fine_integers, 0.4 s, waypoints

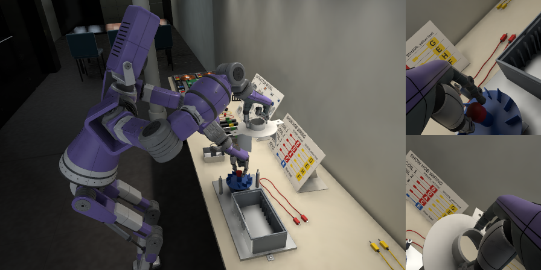R 542 -314 412, 1 0 -100, 99 16 1, 33, tips 15 14 124, 15 80 125, 7 45 63, -10 43 56. L 517 -191 112, 0 0 -100, -96 30 0, 5, tips -2 -32 124, 31 -61 126, 7 -45 70, -10 -42 62. Base. Camera 209 -1162 883, 14 86 -49, 98 -20 -6
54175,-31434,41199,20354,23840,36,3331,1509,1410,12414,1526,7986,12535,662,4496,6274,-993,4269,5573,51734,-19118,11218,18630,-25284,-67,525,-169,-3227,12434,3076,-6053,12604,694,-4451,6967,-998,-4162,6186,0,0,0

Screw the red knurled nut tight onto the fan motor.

54199,-31413,41268,20353,23839,36,1808,1643,3211,12114,1721,6205,12246,660,4498,6267,-991,4272,5566,51693,-19139,11212,18614,-25291,-61,1881,1446,-2279,12381,1536,-6920,12525,687,-4457,6897,-996,-4161,6196,1,-3,-1
